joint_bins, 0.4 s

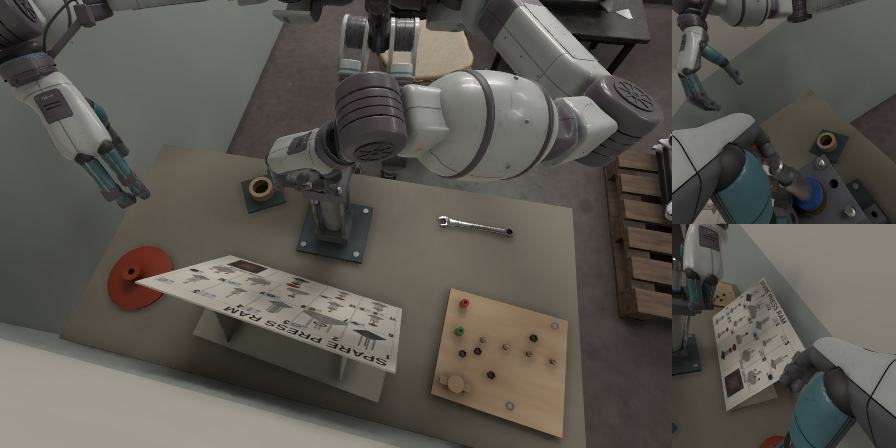R joints 135 69 -73 103 100 -78 -1, 718 -353 304, 0 0 -100, 80 60 0, 87, tips 21 4 153, 34 111 155, 10 111 155. L joints 125 31 -69 100 108 -77 -23, 674 -53 238, 1 1 -100, 7 100 1, 8, tips 24 -38 134, 26 -78 136, 9 -54 93. Torso joints 287. Base. Camera 999 88 789, -42 -13 -90, -16 98 -6

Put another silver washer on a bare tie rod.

128 128 128 128 128 128 128 186 128 128 128 128 128 128 128 128 128 134 128 134 121 133 120 129 17 128 128 128 128 128 128 128 128 128 128 128 128 128
